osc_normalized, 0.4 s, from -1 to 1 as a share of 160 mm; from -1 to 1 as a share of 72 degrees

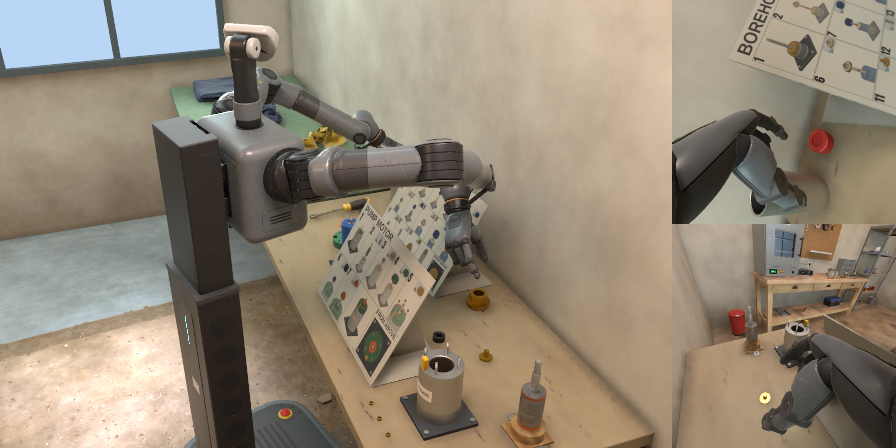R 438 -401 999, 23 -45 -86, -88 -47 1, 50, tips 16 1 124, 28 91 125, 6 44 75, -13 40 67. L 709 269 925, 27 16 -95, -65 76 -5, 52, tips 16 1 123, 28 -92 125, 6 -44 75, -13 -41 66. Base. Camera -572 -1370 1857, 47 74 -48, 84 -54 -2

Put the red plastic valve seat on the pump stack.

[0.002, -0.001, -0.001, 0.000, 0.000, 0.000, -0.04, 0.000, 0.000, 0.000, 0.000, 0.000, 0.000, 0.000, 0.000, 0.000, 0.000, 0.000, 0.000, 0.187, -0.280, -0.381, 0.011, -0.029, -0.073, -0.09, 0.000, 0.000, 0.000, 0.000, 0.000, 0.000, 0.000, 0.000, 0.000, 0.000, 0.000, 0.000, 0.000, 0.000, 0.000]
